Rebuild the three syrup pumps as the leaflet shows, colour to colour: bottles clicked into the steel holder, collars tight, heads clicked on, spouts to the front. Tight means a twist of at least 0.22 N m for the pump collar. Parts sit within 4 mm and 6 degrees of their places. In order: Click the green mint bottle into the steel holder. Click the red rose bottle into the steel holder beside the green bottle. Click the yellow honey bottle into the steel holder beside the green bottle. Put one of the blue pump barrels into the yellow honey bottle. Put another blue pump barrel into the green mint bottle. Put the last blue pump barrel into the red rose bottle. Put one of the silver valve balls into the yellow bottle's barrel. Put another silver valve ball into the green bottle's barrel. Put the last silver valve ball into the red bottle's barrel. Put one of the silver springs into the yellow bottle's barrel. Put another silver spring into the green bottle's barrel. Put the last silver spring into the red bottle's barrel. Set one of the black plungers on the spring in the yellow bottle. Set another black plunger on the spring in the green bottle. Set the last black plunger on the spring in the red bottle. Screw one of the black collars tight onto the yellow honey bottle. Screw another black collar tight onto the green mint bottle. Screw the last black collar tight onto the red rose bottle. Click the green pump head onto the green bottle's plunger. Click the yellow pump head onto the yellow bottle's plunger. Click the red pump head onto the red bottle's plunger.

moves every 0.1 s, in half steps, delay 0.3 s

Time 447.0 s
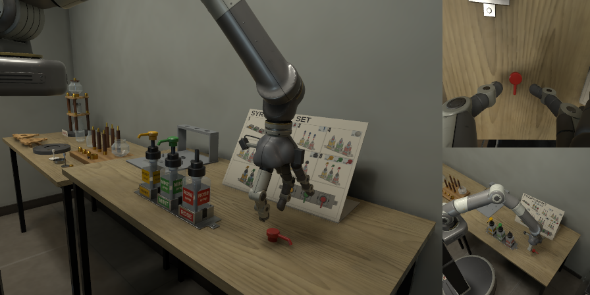C514 R536573412502600503569496572047t500463676i530625657m500534678r470622659e471432431

hold
hold
R500510502
R500524502
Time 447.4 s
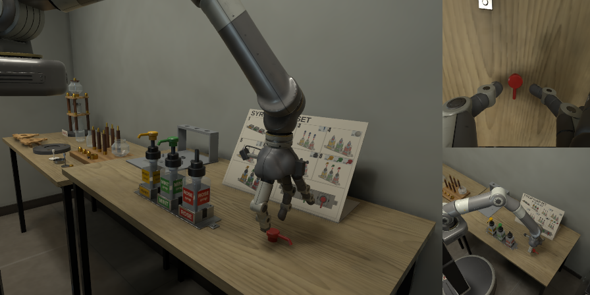C514 R536576412503600503569496573047t500463676i530625657m500534678r470622659e471434431

R500530500500502500500
R500530500
R498526500
R500520500
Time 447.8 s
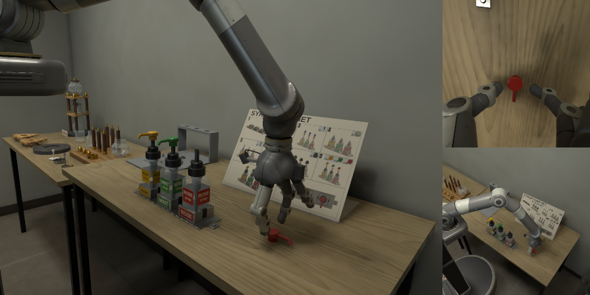C514 R537580412503600503569496572047t500463676i530625657m500534678r470622659e472437431

R500512500
hold
hold
R500498500
